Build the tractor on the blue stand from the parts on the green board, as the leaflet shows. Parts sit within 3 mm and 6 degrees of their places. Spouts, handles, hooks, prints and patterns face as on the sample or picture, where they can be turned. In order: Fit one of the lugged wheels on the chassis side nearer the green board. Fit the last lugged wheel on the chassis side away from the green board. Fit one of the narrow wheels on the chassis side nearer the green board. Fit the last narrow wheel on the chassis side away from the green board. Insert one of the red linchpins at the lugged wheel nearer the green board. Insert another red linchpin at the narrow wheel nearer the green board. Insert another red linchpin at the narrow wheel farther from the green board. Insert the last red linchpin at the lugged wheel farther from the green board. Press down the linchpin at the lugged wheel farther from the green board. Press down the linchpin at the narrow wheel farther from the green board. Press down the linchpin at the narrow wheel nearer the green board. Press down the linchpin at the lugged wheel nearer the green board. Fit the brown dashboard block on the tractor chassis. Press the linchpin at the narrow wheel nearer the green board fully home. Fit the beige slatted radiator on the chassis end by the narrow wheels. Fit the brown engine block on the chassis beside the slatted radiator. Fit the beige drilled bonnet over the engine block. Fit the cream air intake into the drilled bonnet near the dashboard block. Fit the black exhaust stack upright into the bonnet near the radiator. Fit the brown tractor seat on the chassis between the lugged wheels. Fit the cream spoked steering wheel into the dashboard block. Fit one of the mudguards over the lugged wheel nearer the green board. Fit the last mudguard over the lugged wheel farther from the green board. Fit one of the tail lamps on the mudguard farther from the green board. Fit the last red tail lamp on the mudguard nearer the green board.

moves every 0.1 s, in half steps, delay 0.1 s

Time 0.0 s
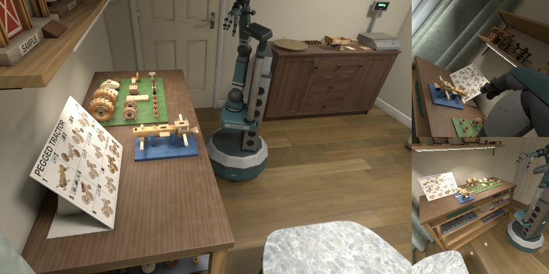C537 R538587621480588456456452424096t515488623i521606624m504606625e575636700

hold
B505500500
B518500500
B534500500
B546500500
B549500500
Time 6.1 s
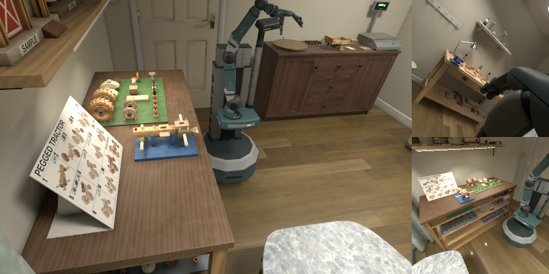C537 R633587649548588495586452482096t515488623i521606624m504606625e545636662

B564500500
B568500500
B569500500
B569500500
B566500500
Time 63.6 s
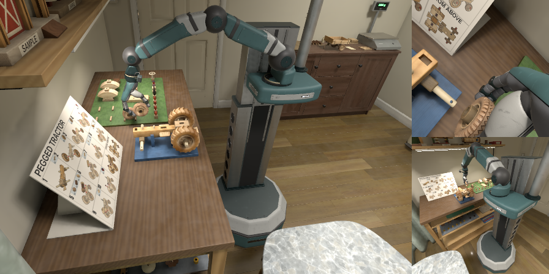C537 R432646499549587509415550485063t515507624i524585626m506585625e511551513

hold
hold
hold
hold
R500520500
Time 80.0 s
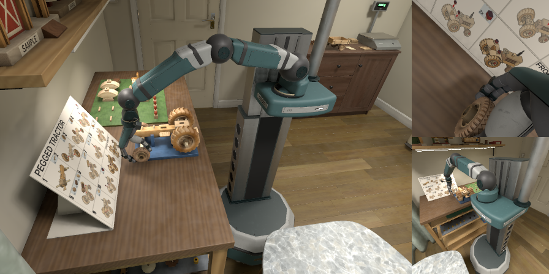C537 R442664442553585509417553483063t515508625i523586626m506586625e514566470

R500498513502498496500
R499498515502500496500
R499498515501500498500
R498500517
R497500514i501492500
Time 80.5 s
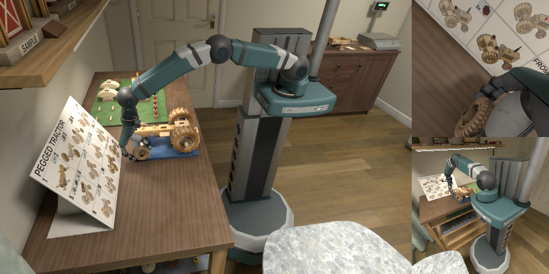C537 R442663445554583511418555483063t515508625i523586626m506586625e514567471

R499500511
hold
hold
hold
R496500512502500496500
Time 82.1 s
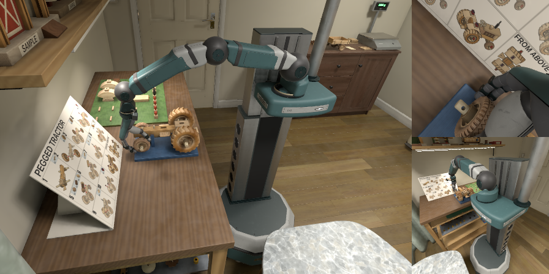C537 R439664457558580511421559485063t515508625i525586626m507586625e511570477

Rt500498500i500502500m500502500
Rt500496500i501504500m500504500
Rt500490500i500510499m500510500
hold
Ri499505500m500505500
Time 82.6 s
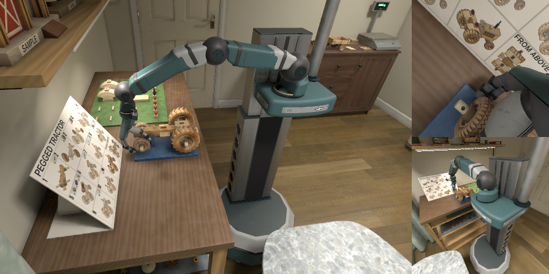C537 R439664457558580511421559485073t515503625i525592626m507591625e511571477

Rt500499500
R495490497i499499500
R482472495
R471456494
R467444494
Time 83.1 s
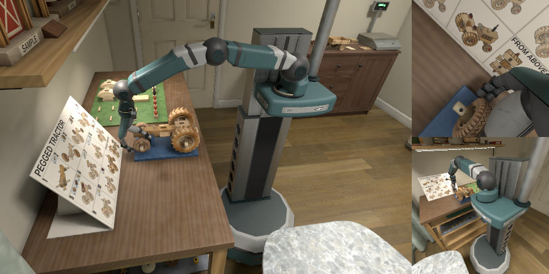C537 R438661456558580511421559485084t515497625i524596626m507596625e511572477

R478434504499502502500
R495420518498504508500
R511424540496510516500
R522446561495514522500
R529470574494516529500
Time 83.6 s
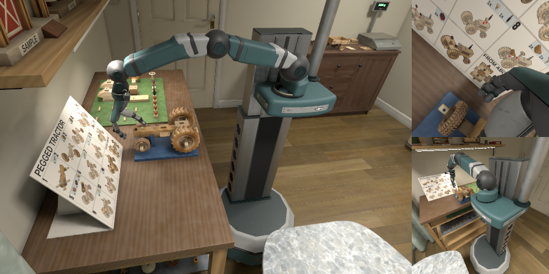C537 R434644460554584508417554487084t515497625i524596626m507596625e513561480

R530486577495518531500
R533494578496520529500
R533498578496518529500
R532500578496518529500
R530500577496518529500
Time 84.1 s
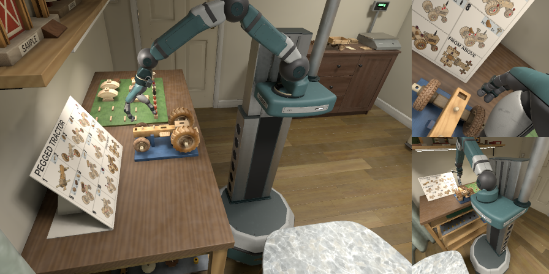C537 R440640479530595497405530499084t515497625i524596626m507596625e527534490

R529500574497518528500
R527500573498518526500
R523500564499516524500
R520500549500512518500
R511502531501506512500
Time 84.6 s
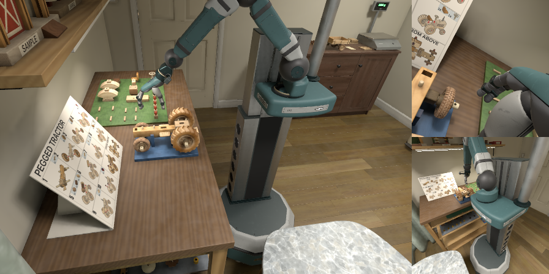C537 R447640497504600492401505515084t515497625i524596626m507596625e537524498

R503500515
hold
hold
hold
B497500500
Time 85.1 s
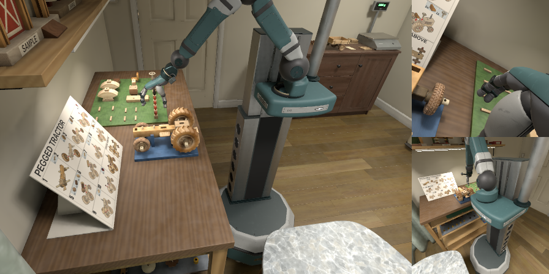C537 R448640501498600492402500518084t515497625i524596626m507596625e538523499

B488500500
B476500500
B464500499
B453500499
B444500499
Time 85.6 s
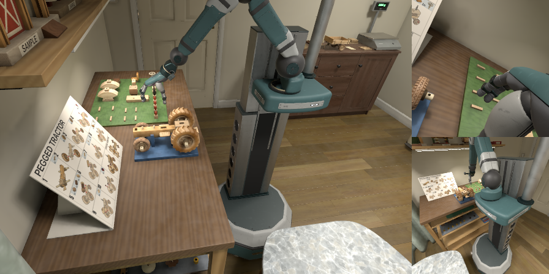C537 R446640512498600492402500518084t515497625i524596626m507596625e536523508

B437500499
B434500499
B433500499
R501500498 B435500499
B440500499
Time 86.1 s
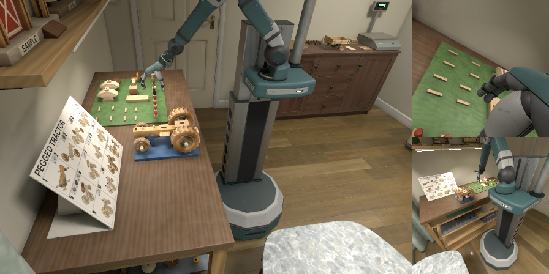C537 R439640545498600492402500518084t515497625i524596626m507596625e530523540

B447500499
B456500499
B467500499
B479500500
hold
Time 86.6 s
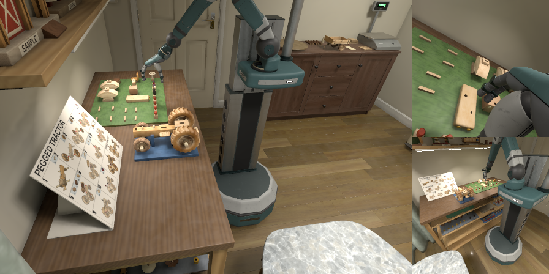C537 R435640569498600492402500518084t515497625i524596626m507596625e525523566

hold
hold
hold
hold
hold
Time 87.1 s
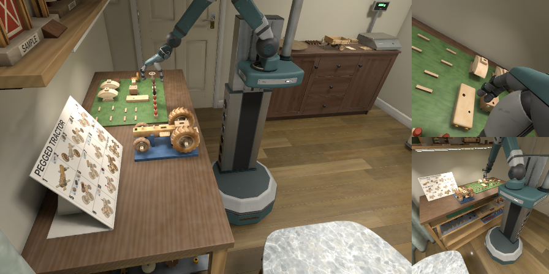C537 R435640570498600492402500518084t515497625i524596626m507596625e525523568

hold
hold
hold
Rt500499500i500501500m500498500
Rt500497500i498504500m499483496
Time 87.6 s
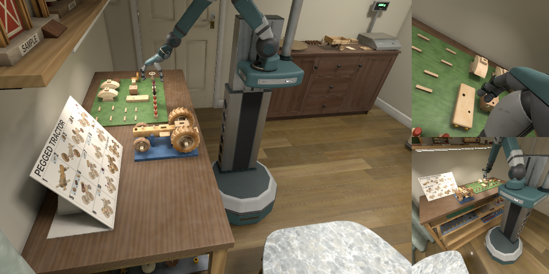C537 R435640570498600492402500518084t515497625i524596626m507596625e525523568

Rt500494499i494507499m498463483
Rt500492499i493507499m499454461
Rt500493499i494505499m501466458
hold
hold
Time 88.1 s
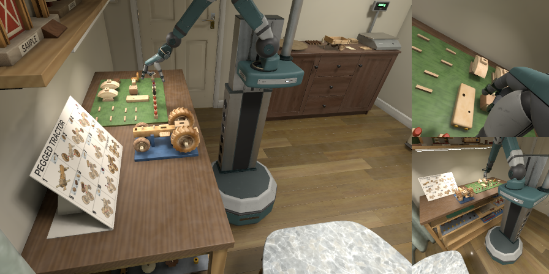C537 R435640570498600492402500518072t515489623i516605624m506545584e525523568

Rm500499494
Rm500500495
hold
Rm500500499
R500506500t500514502i500491501
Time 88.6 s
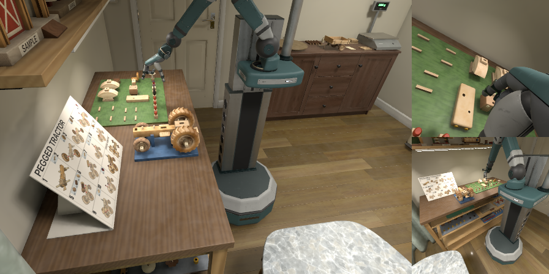C537 R435640570498600492402500518071t515488623i516604624m506544574e525523568

R500522500t500518502i500487501
R500540500t500516501
R500552500t500511500i500495499
R501560498t500511500i500493499
R501560498t500514500i500490500
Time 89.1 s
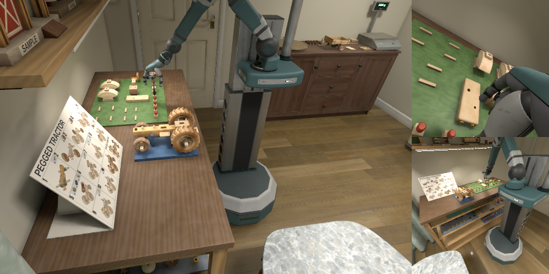C537 R435649570499600492402500518044t515507625i516590626m506543574e521527568

R500554500499502502500t500512500i500490500
R502542501t500509500i500489500
R502530501t500508500i500488500
Rt500507500i500488500
Rt500503499i500495499m500500499
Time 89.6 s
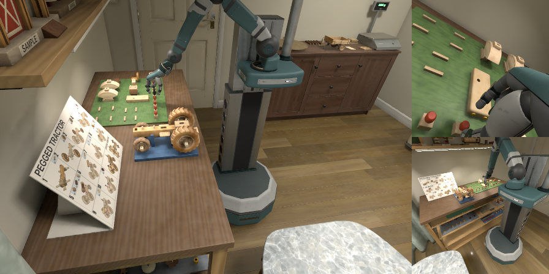C537 R435660570498600491402500519020t515523625i516572626m506543574e514534569

Ri499497500m500500499
Rt500502499i500495499
Rt501508499i501490498m500500498
Rt500499501i500499500m500500501
R500506500t500503499i500496499m500500501
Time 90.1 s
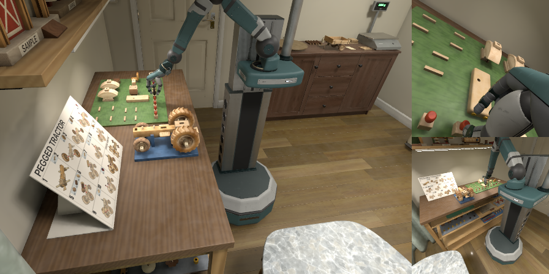C537 R435660570498600491402500519008t516529623i516562624m506543573e514535569

R500520500501500498500t499498501i499504501
R500534500
R500534500
R502524501i500502500
R500510500
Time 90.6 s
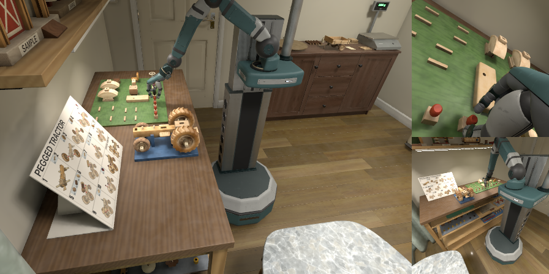C537 R435666570499600492402500519012t515528625i515565625m506543574e511538569

R500504500
hold
hold
Rt500506500i500496500
hold
Rt500506499i500496500
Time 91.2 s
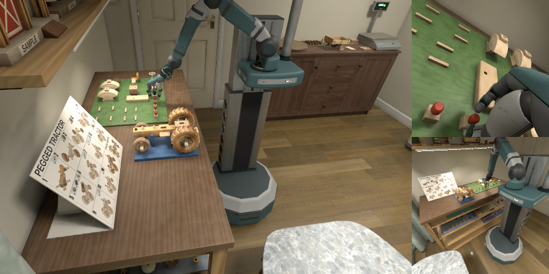C537 R435667570499600492402500519011t515528625i516566625m506544574e510539569

Rt500506499i500496500
Rt500505500i500496500
Rt500503500i500496500
Rt500501499i500497499
Rt501505498i501494498m500500498
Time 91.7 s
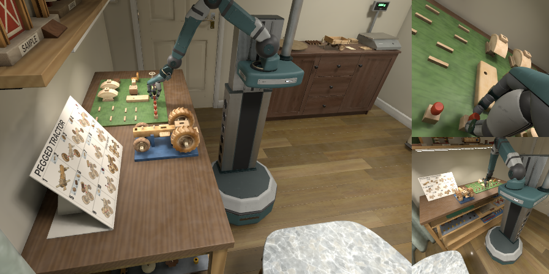C537 R435667570499600492402500519002t515535625i515561626m506543574e510539569

Rt501509497i501491497m500500497
Rt501509497m500500497
Rt501510497i502491497m500500497
Rm500500497
R500496500m500500497
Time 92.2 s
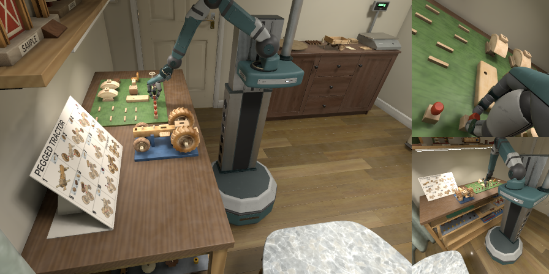C537 R435667570499600492402500519001t515536624i516560625m506544571e510539569

R500482500i501491497m500500497
R500466500
R501454498m500500497
R509448491500498500500
R527444471500494500500m500500497
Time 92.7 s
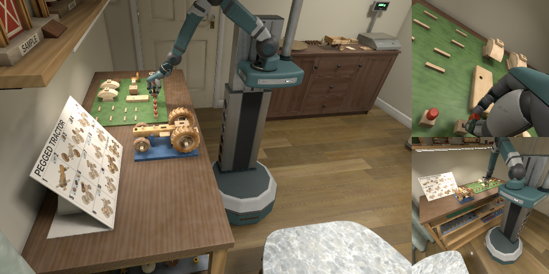C537 R435661570499600492402500519001t515535624i516559625m506544567e513535569

R547442450500490500500
R560444437501488498500
R564448430499486497500m500501498
R565452428499484497500
R566454426499484497500
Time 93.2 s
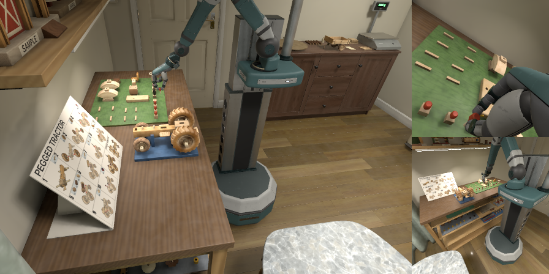C537 R447647557499600492401500510001t515535624i516559625m507544563e527522563

R567454424498482499500
R567454424498482499500
R566456426499482497500
R560460432499482497500
R547468445499486497500
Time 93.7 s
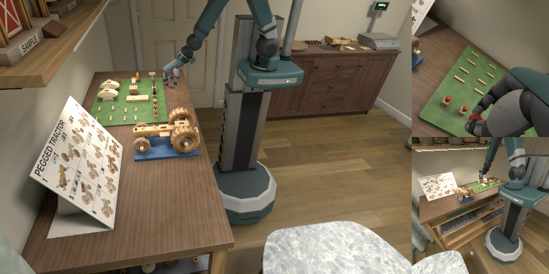C537 R465635539501600492400501495002t515535624i516559625m507545562e544511558

R532478460499490497500
R515490476
R506498489500498500500
R500500496
hold
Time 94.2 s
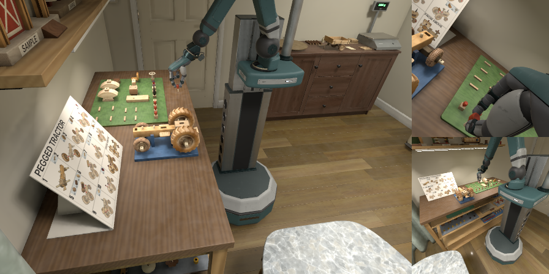C537 R472630531503600492401502487002t515535624i516559625m507545562e552508557

hold
hold
B506500500
B520500500
B536500501
B546500501
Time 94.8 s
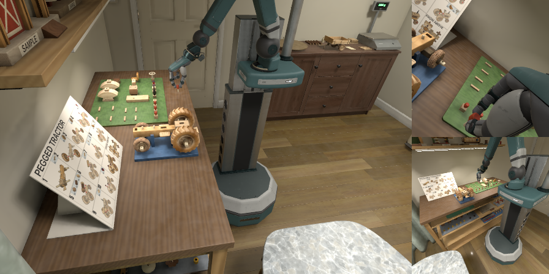C537 R472630529503600491401502487002t515536624i516559625m507545562e553508553

B548500501
B541500501
B528500501
hold
hold
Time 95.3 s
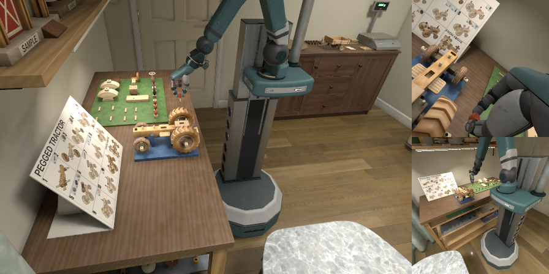C537 R477630506503600492401502486002t515535624i516559625m507545562e557508532

hold
hold
hold
hold
hold
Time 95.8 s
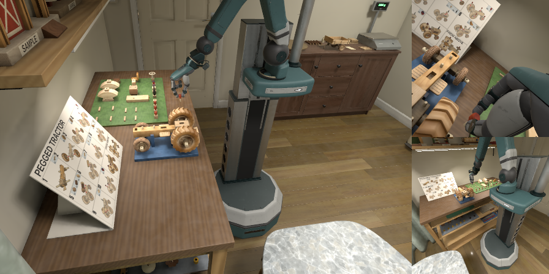C537 R477630506503600492401502486002t515536624i516559625m507545562e557508532

R502518501500498504500
R503538499502496510500
R502546501502496510500
R501540503501496507500
R502530501
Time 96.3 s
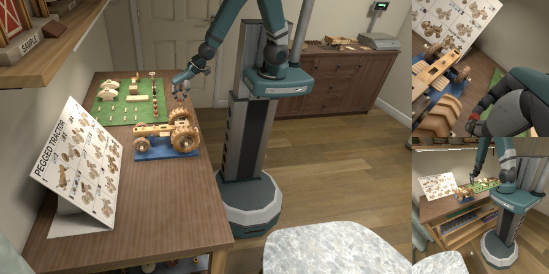C537 R477636506498600492401497484002t515536624i516559625m507545562e552510531

R502522501
hold
R500504500
hold
hold
R501510498499500502500
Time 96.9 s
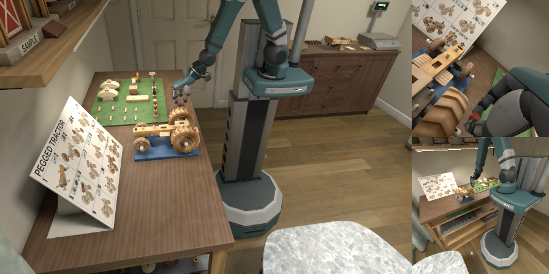C537 R477641506497600492401495483002t515536624i516559625m507545562e547513530

R501520498
R501528498499500502500
R498528499
R500524500
R500516500
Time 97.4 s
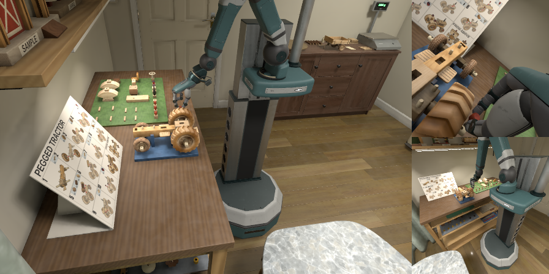C537 R477646506495600492402494483002t515536624i516559625m507545562e542515528

R500512500
R500512500
hold
hold
hold
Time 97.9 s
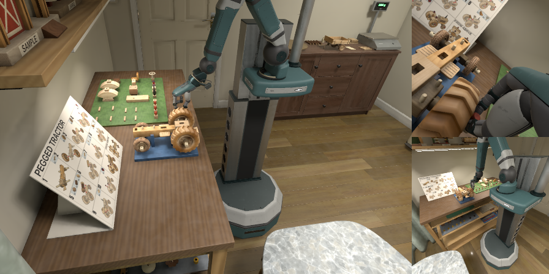C537 R477649506495600492402494483001t515536624i516559625m507545562e539517527

Rt501508498i501494498
Rt500503499i500498499
Rt500499500i500501500
Rt500496500i500503500
hold
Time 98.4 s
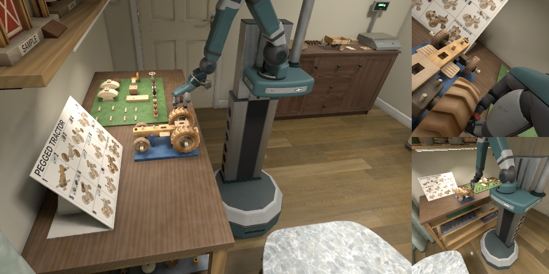C537 R477649506495600492402494483003t515535624i516561625m507545562e539517527

hold
R500496500t500498500m500499503
R500476500t500498500i499501500m500499504
R496458507m500499508
R476468533503508499500m500501505
